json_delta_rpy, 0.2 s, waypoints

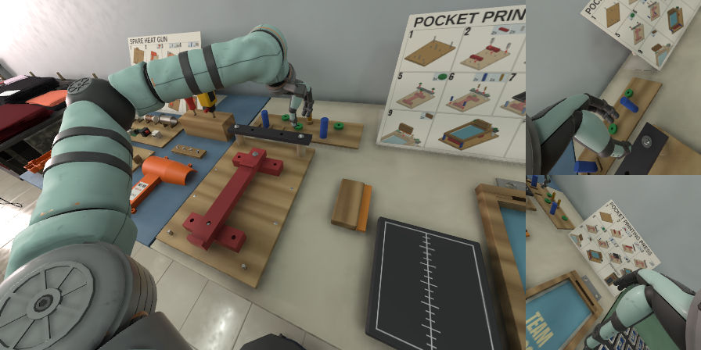R 540 -272 1085, 0 0 -100, 94 34 0, 81, tips 13 -10 103, 18 89 104, 3 90 105. L 607 274 964, 0 0 -100, -100 7 0, 41, tips 13 -12 105, 20 -66 106, 6 -67 106. Base. Head 36 35. Camera 201 52 1251, 49 49 -72, 57 -81 -16

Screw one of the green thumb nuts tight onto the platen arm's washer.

{"right": {"position": {"x": 0.0, "y": -0.2, "z": 0.0}, "rotation": {"roll": 0.1, "pitch": 0.0, "yaw": 0.0}, "thumb": {"thumb_x": -0.1, "thumb_y": 0.1, "thumb_z": 0.0}, "index": {"index_x": 0.1, "index_y": -0.2, "index_z": 0.1}, "middle": {"middle_x": 0.0, "middle_y": -0.1, "middle_z": 0.1}}, "left": {"position": {"x": 9.3, "y": 5.7, "z": 0.2}, "rotation": {"roll": 0.1, "pitch": -0.1, "yaw": 9.2}, "grip": 0.45, "thumb": {"thumb_x": 0.0, "thumb_y": -3.8, "thumb_z": -0.5}, "index": {"index_x": 0.0, "index_y": 0.8, "index_z": 0.0}, "middle": {"middle_x": 0.0, "middle_y": 2.9, "middle_z": 0.0}}}
